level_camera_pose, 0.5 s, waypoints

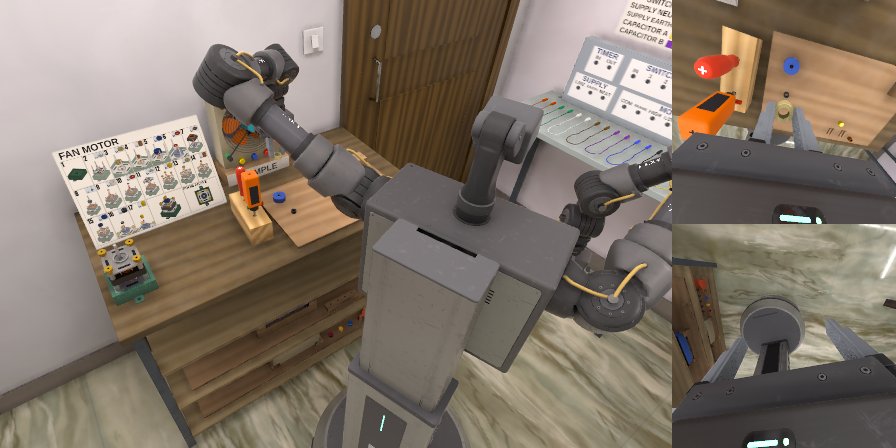R 581 848 727, 0 100 0, 81 0 -58, 110. L -163 714 1101, 0 100 0, 82 0 57, 25. Base. Camera 1762, 2 67 74, 100 -2 0
R645712432500600500581500442110 L459679525500600500582500557025 B500500500

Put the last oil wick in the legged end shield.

L414676505500600500582500557022
